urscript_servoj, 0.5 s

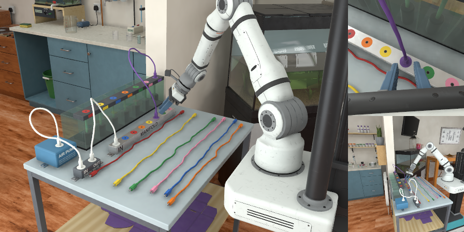R joints 32 34 112 76 36 -130, 657 -194 69, 55 31 -78, 52 -86 3, 29. Torso joints 492. Camera -60 984 671, 44 -79 -42, -87 -50 2
servoj([0.5567, 0.6011, 1.9498, 1.3324, 0.6275, -2.2649])
rq_move(189)
set_torso([0.492])

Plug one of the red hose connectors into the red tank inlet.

servoj([0.5415, 0.4360, 1.9502, 0.7127, 0.5531, -1.9104])
